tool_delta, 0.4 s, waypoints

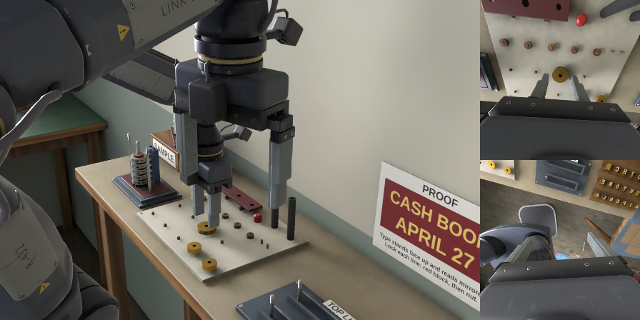R -9 268 554, 0 100 0, 78 0 -62, 110. L -62 533 949, -1 100 1, 55 1 -83, 45. Camera 567, 0 41 91, 100 0 0

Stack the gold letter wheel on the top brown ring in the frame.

R500500500 L500501519500500500500
